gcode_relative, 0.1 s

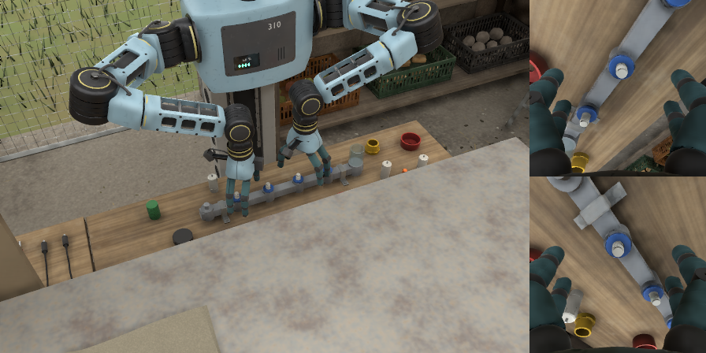R 357 -146 866, 0 0 -100, -83 56 0, 104, tips 19 -60 131, 19 61 132, -19 61 132, -19 -60 131. L 337 27 870, 0 0 -100, -83 -56 0, 104, tips 19 60 131, 19 -61 132, -19 -60 131, -19 60 131. Base. Camera 1195 -385 1783, -67 24 -70, 36 93 -3

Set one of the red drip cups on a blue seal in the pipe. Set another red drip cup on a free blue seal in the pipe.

T1 G91 G1 X10.8 Y-4.7 Z7.3 A0.0 B0.0 C0.0 S85.3
T1 M100 (thumb) 0.0 5.4 0.8
T1 M100 (index) 0.0 -3.2 0.2
T1 M100 (middle) 0.0 -3.4 0.5
T1 M100 (ring) 0.0 5.1 0.5
T2 G91 G1 X14.0 Y17.5 Z5.1 A0.0 B0.0 C-0.7 S85.7
T2 M100 (thumb) 0.0 -3.9 0.2
T2 M100 (index) 0.0 3.6 0.5
T2 M100 (middle) 0.0 3.6 0.2
T2 M100 (ring) 0.0 -4.2 0.5
